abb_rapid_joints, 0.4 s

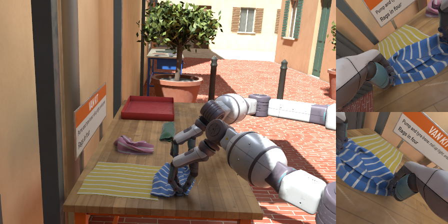R joints 123 42 -83 97 57 -74 57, 881 -150 876, 0 0 -100, 100 1 0, 0, tips 21 52 152, 31 68 154, 6 66 153. L joints 118 36 -75 95 53 -79 55, 888 89 877, 1 0 -100, -100 4 -1, 0, tips 21 -52 151, 30 -70 154, 6 -69 153. Torso joints 269. Base. Camera 963 1219 1459, -1 -97 -26, -100 -1 4
T_ROB_R: MoveAbsJ [123.5,42.4,-83.0,97.0,57.4,-73.7,57.0], vmax, fine, tool0;
T_ROB_R: g_MoveTo 0.0;
T_ROB_R: Set_thumb [21.2,51.8,151.7];
T_ROB_R: Set_index [30.6,68.1,154.0];
T_ROB_R: Set_middle [6.0,66.1,153.0];
T_ROB_L: MoveAbsJ [117.6,35.5,-74.6,94.6,52.7,-79.1,55.3], vmax, fine, tool0;
T_ROB_L: g_MoveTo 0.0;
T_ROB_L: Set_thumb [21.5,-52.1,151.3];
T_ROB_L: Set_index [29.5,-69.9,153.7];
T_ROB_L: Set_middle [5.6,-68.7,152.5];
Set_torso [269.4];
Set_base [0.0,0.0,0.0];

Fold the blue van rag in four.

T_ROB_R: MoveAbsJ [124.3,42.1,-82.2,96.5,58.4,-74.7,56.2], vmax, fine, tool0;
T_ROB_R: Set_thumb [24.6,73.2,142.6];
T_ROB_R: Set_index [29.3,52.9,147.8];
T_ROB_R: Set_middle [6.4,60.9,150.9];
T_ROB_L: MoveAbsJ [118.6,35.0,-73.9,94.0,53.5,-80.1,54.6], vmax, fine, tool0;
T_ROB_L: Set_thumb [23.9,-72.1,142.7];
T_ROB_L: Set_index [29.0,-54.7,147.7];
T_ROB_L: Set_middle [5.9,-64.6,150.6];
Set_base [0.0,-0.2,0.0];
